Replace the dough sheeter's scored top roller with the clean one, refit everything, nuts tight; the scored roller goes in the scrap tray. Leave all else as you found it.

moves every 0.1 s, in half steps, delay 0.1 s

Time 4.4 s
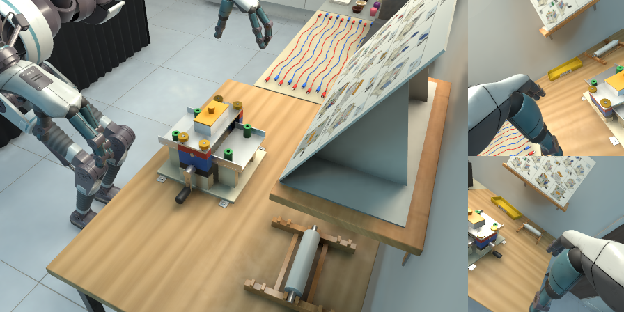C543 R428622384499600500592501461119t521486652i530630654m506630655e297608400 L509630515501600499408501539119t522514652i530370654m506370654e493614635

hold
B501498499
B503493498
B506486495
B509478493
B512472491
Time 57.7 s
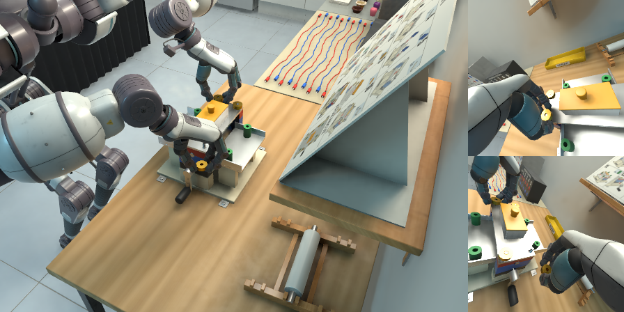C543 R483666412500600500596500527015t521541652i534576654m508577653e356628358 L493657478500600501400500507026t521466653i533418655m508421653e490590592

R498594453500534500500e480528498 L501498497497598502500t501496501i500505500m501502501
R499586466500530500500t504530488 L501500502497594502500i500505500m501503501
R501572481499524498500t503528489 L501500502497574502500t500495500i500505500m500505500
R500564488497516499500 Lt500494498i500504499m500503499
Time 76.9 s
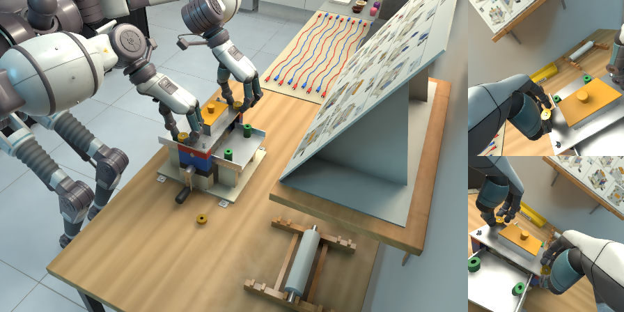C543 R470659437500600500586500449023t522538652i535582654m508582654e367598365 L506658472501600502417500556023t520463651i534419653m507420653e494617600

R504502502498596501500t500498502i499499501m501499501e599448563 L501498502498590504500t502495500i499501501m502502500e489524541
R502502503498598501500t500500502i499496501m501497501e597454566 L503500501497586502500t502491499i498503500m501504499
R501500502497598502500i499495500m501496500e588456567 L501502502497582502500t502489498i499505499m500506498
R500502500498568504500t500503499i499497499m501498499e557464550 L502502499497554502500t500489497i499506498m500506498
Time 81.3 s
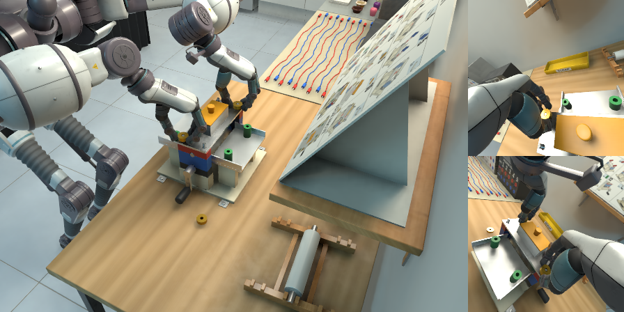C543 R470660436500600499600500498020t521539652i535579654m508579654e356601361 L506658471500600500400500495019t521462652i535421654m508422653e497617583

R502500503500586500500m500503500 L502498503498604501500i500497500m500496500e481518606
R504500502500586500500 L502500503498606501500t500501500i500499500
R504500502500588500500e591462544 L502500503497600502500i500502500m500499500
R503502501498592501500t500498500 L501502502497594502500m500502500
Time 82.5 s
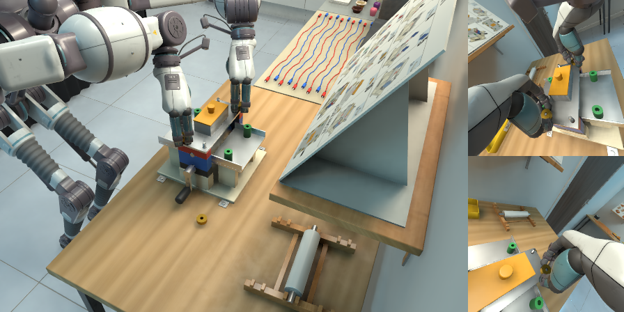C543 R471660437500600500514500401019t521540652i533580655m509580654e390585380 L507658472500600500485500599020t521461653i534420654m509420654e492626608

R498498497500400500500t505540480i497478491m499478489 L499500498502410499500i497523491
R501498497500404500500t505539481i496479492m498479490 L499500498501406497500t507459480m499520491
R501498497502410499500t506536483i496482493m498480491e405542449 L501500497501400497500t506463483i495519493m499518492e515470431
R501498497502414499500t505523491i497489496m499488495 L502500496502396499500t503476491i496512496m500512495
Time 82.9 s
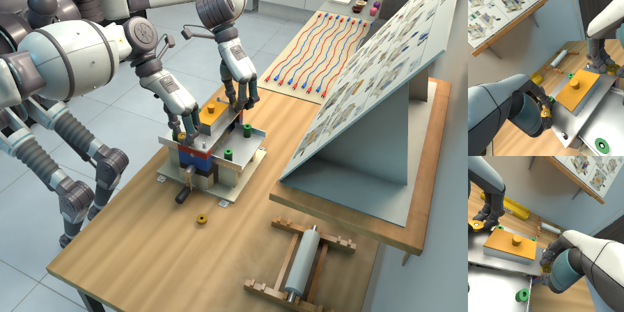C543 R470660437498600499577500437015t519543652i535577654m509579653e373592369 L506658472499600500427500569013t522457652i536423654m509423653e493623604

R501498497502414499500t502505499i500497500m501498500e419540464 L502500496503392498500t500494498i499503499m500502499e519470394
R502498496503418498500t501499500i501500500m501502501 L503500498503398498500t499500500i501500500m500499500
R502498499503448498500 L502500499503436498500i501500500m500499500e508474430
R503500501502488499500t501500500i500501500m501502500 L503500501503484498500t500499499i500499500m500499500
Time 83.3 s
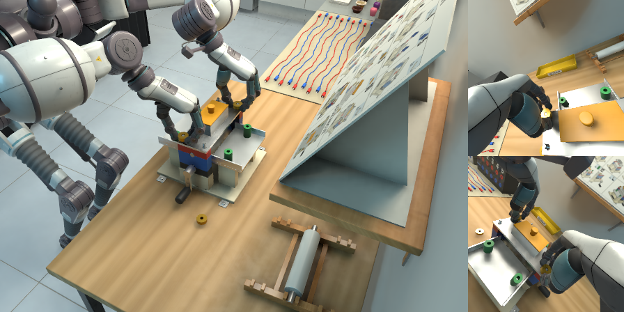C543 R470660436499600498600501491018t519541652i535578654m508579654e358600362 L506658471499600499400499504017t522460652i535422654m508423653e497618586

R502498503502536499500i499501500m501502500e519482510 L502500503502542499500t501499499i500498500m500499500e494488538
R502498503502570499500t500499499i499503499m501504499 L502500503500584500500t501501499i500496500m500497500
R500498504500584500500e566458531 L501498506500604500500m500496500e481516603
R503500505500586500500i500502500m500501500 L503500505498606501500i500499500
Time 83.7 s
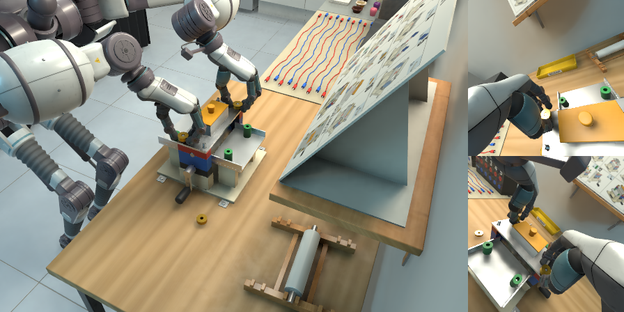C543 R470660436500600500599500484021t520539652i535580654m509581654e360598363 L506658471500600501401500512020t522462652i536421654m508421653e496617591

R504500502498588501500t501497501i499502501m499501501e589454545 L501498502497602502500i500501500m500499500
R503500501498592501500i499503501 L502500499498596504500t500502500m500501500
R503500501498598501500t502508499i498497500m499496499e600462560 L500498500497590502500t500502501i498501500m501500501e486522540
R501502502498602501500t501499501i500499500m500498500 L500500500497588502500t500500501i498501500m501502501
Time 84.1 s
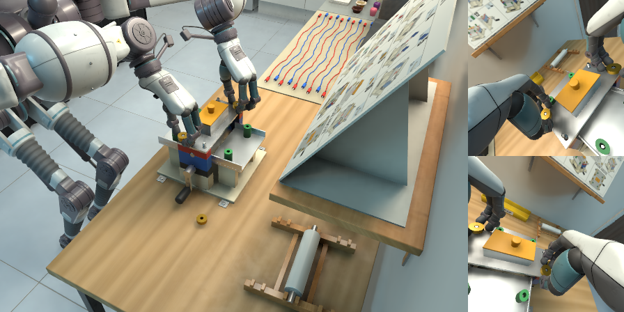C543 R471659437500600501566501425027t521536652i534583654m509584654e376591371 L507658472501600502439499579025t522463652i536417655m508418653e493622606

R500500500497598502500t500501501i500496500m500496500e591478561 L496500500498584504500t500499501i498503499m501503501
R500500500497564502500t500496501m501497501 L493500500498556504500t500497501i500504499m500504500
R499498498497520502500i500497500m500496500 L488502500498520504500i502504499m500504500
R495498499498466501500i500497501m500501500 L486500499501474502500t500498500i502505499m500501500
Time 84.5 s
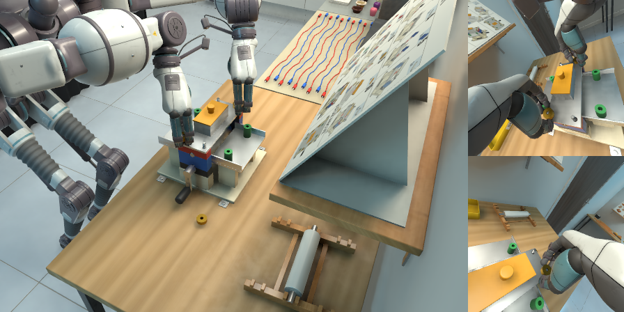C543 R471660437500600500511500401024t519536653i534580654m509581655e392587381 L509658472501600500486500599026t522463653i531411655m509421654e492626608

R494498501498424501500t503519496i499495499m499493497e439508459 L484500500501440502500t501485495i501512497m499507497
R494498501500402500500t505536487i498486495m499484493 L487498498501420502500t504468487i500521494m499514493e502486492
R496500500500398500500t506543480i497479491m499479490 L492498498500412500500t507457479i498527492m498520490e508486477
R498500497501402497500t504537483m499482492 L493498495502408499500i498523493
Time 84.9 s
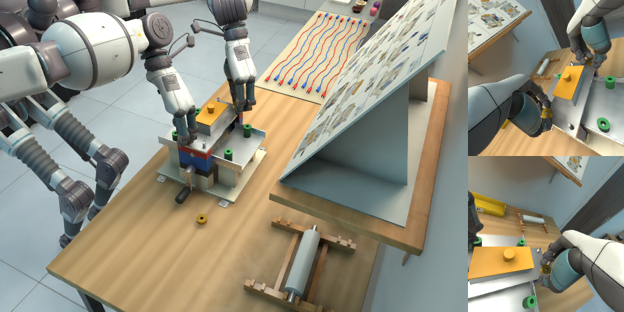C543 R471660437499600499542500409018t522540653i534579655m508578654e383589375 L507658472501600500460500592020t520459652i533413655m509424653e492624609

R498498497501410497500t503534485i497482493e405542449 L493496492502404499500t510460480i497523492m500514493
R500498496502414499500t501524491i498488496m500488495 L496496489502398499500t508473489i498516496m500508497
R501498497502414499500t500507498i499497499m501497499e422538465 L497494490502394499500t506493498i499504499m500501499e523464392
R502498496503416498500t500500499i500501500m501501500 L498496489502396496500t503501501i500499500m499499500e518466383
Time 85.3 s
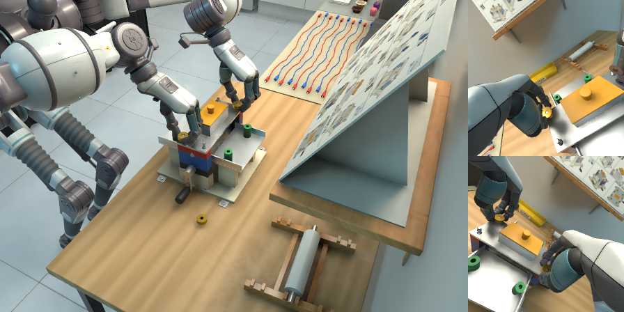C543 R470660437499600498592500462014t523543652i534577654m507577653e365596365 L507658473499600500408499540007t514454650i534419654m508433650e495620598

R501498497503446498500t500500499m501501500 L499496491502432496500t504501500i499498500m500498500e509472416
R502498499502484499500t500500499i500501500m501501500 L500496493503480498500t504501500i500498500m500498500e501476467
R501500502503532501500i500501500m500501500 L502496496503538501500i500498500
R501500502501568502500t499500500i500502500m500503500 L501496497501582502500t504499500i500498500m500499500e488504579
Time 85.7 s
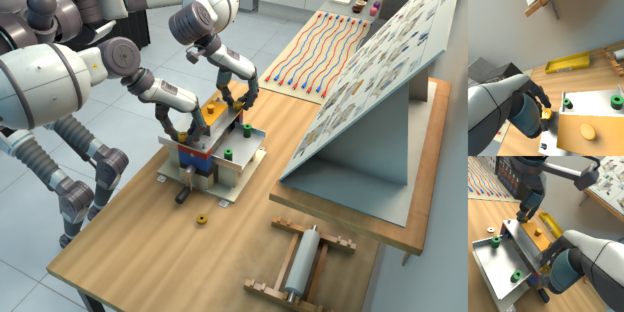C543 R470659436500600499600500499019t523540652i534579654m508579654e356601361 L506658472500600500400500494014t513458651i534418654m507430651e497615584

R502500503500584500500i500502500e565458529 L500498500498604501500i500499500
R502500503500586500500 L500498500497606502500t503498499i500501500m500500499
R503500501500588500500m500500499 L501498497497600502500t503497499i500502500m501500499
R501502497498592501500t501500500i500499500m500499500e597460552 L500500496497594502500i500503500e488530558
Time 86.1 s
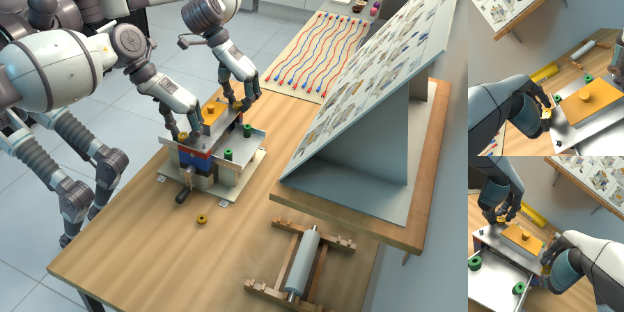C543 R470659437500600501587500451023t522539652i534581654m508582654e366595366 L506658472500600502416499554016t517459651i534416654m507428651e494618600

R502500499497596502500t499498501i499499500m501501500 L498500497497590502500t505505503i500499501m502495504
R500500500497600502500t499496501i499497501m501502501e603468565 L496498498497588502500t505506503i500502501m502496504
R500502500497602502500i499497501 L496502498498586504500t504494499i499503499m501498501
R500502500497574502500t500504499i499499499m500498499e566486545 L499502498499560503500t504473491i498512496m500510495
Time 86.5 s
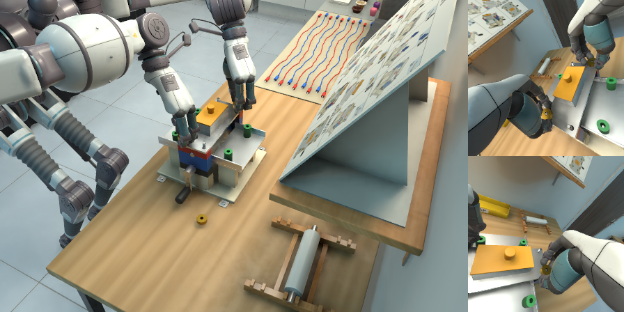C543 R471659437500600501539501408025t522537653i534581655m509583654e385589376 L507657472501600501465500594022t521463653i534417655m508423654e492623608

R500500500t502523493i499491496m500489496 Lt505459481i498519493m499518491
Rt504539484i498482493m499481493 L497500499500506500500t505458480i498519493m499519491
Lt504458480i497520493m499520491
Rt503532486m499487494
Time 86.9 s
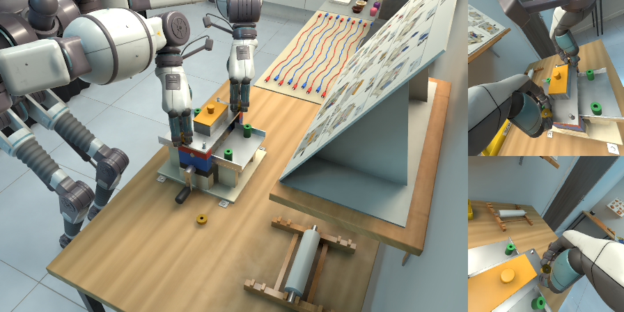C543 R471660437500600500507500400017t522542652i534578654m509580653e393587381 L507658472501600500491500600014t523458652i534422653m508424653e492626608

R499498498500486500500t504537482i496480493m500484493 L497500499501486502500t504460481i497518493m499519491e498488501
R498498497500450500500t505539480i496479492m500483492 L497502499501454502500t503463483i498517494m499517492
R497498495500416500500t505538481 L497502499502426499500t502468487i498514496m500514494
R497498495500402500500t505537483i497480493m500484493e409522442 L496502498502414499500t502471488i497513496m500513494e503486489
